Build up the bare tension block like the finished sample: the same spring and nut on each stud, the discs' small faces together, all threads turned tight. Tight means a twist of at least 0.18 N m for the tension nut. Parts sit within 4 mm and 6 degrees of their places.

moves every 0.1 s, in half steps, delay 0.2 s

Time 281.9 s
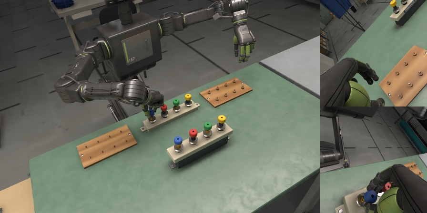C543 R475669425500600500540500592020t515527625i524562626m506563625r490541565l479539559e400635428 L576652486500600500479500598037t516479624i523427626m506427625r490460566l479461559e573634580

R497498499498594501500r500500497l500500497
R496498500498606501500i497487496
R496496500499608498500r500500497l500500498e419476525
R496496500499602498500
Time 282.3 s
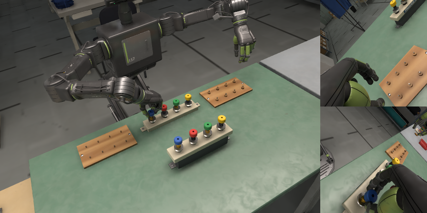C543 R475669425499600500583501556018t514529624i525562626m506562625r490541561l479539555e384633430 L576652486500600500479500598037t516479624i523427626m506427625r490460566l479461559e573634580

R496498500500592500500t504520494r500501497l500501498e461466520
R496498500498586501500
R496498502498586501500
R496498502498586501500i498486495r499501498l500501499
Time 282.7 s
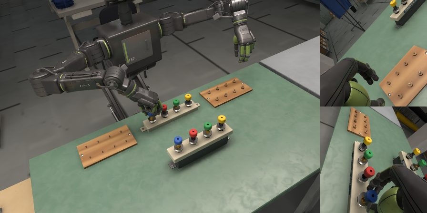C543 R475669425500600501599500487018t514529624i524562626m505563625r491541558l479540553e375626434 L576652486500600500479500598037t516479624i523427626m506427625r490460566l479461559e573634580

R496498502499590503500e535454500
R495498502499594503500
R495498502499598503500e573448496
R495498502499606503500
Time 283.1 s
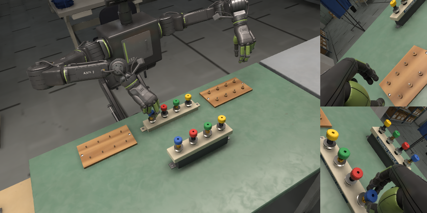C543 R475669425501600501571500429018t514529624i525562626m506563625r490542556l478541551e381618434 L576653486500600500479500598037t516479624i523427626m506427625r490460566l479461559e573634580

R496498502500610504500
R497498503500612504500e613468503
R497498503500614504500e611464515
R495498504500612504500e606450532
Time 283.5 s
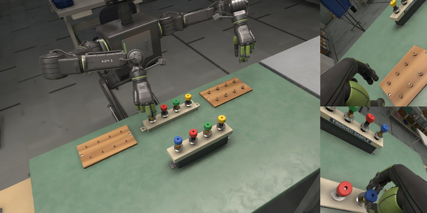C543 R474669425501600501501501400018t514529624i525562626m506562625r490542556l478541551e402610434 L576652486500600500479500598037t516479624i523427626m506427625r490460566l479461559e573634580

R495498504500610504500e596454539
R497496503499604503500e582470534
R497496503499592503500t502513496i497491497m500495498r500501500l500501500e565488524
R497496503500568500500t500503499i499498499m500499499r500501500l500501500e544496516
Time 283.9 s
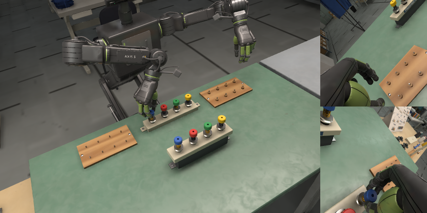C543 R474669425500600500427500431018t515529624i525562626m506562625r490542556l478541551e421601441 L576653486500600500479500598037t516479624i523427626m506427625r490460566l479461559e573634580

R497496503500538500500t500499500i500502500m500502500r500499500l500499500e527490517
R496496502500496500500t500497500i501503500m500504500r500499500l500499500e509480516
R496496502500456500500t500494500i500508500m500507500r500499501l500499501e486480508
R496498500502420499500t500493500i500510499m500507500r500498503l501499504
